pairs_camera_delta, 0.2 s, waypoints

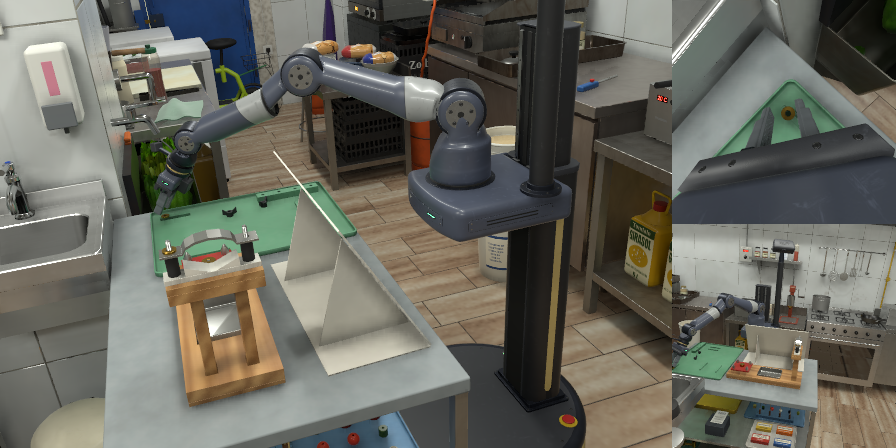R -459 -47 1688, -44 75 50, 24 -44 87, 33. Base. Camera 1556, -8 -90 -43

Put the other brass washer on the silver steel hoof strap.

position x=+0 y=+4 z=+3 rotation rx=+0.0 ry=+0.0 rz=+0.1 grip=-1 | base forward=+0 left=+0 turn_left=+0.0
